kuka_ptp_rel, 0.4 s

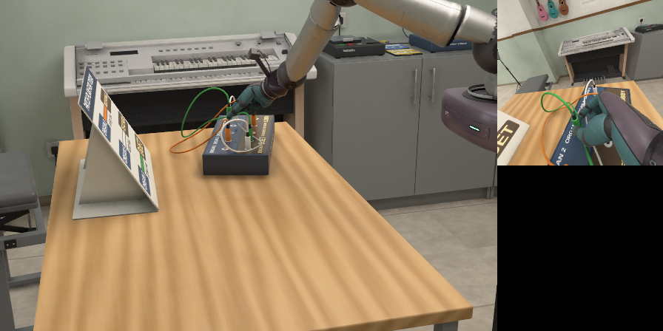R joints 22 68 -37 84 -14 -19 114, 548 -514 118, 73 -15 -67, -22 -98 -2, 1, tips 15 36 124, 16 60 126, 7 45 63, -10 43 56, -22 42 51. Torso joints 761. Base. Camera 872 1288 615, -19 -92 -34, -98 21 -3

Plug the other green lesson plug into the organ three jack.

PTP_REL {A1 0.98, A2 0.19, A3 0.92, A4 -0.23, A5 -0.97, A6 -0.27, A7 -0.09}
GRIP(0.0)
